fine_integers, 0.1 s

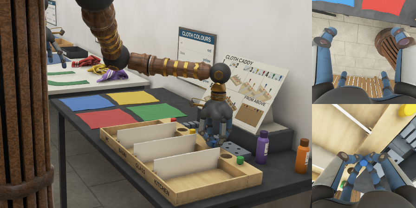R 555 -457 898, 0 0 -100, 79 -62 0, 20, tips 0 -20 178, 19 0 178, 0 19 179, -20 0 178. L 465 426 1109, 0 0 -100, 42 -91 0, 195, tips 0 110 179, 110 0 179, 0 -110 179, -110 0 179. Base. Camera -902 -1104 1521, 81 52 -29, 55 -84 3
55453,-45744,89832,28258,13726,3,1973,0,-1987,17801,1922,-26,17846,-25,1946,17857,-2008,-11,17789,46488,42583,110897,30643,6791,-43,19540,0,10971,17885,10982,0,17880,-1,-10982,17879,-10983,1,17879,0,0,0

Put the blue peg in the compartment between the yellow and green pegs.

55406,-45730,89356,28249,13727,-7,476,0,-600,17013,-254,-17,16619,-26,-154,16654,73,-93,16517,46489,42585,110910,30648,6789,-45,19540,0,10971,17885,10982,0,17879,-1,-10982,17879,-10983,1,17879,-2,-9,-2
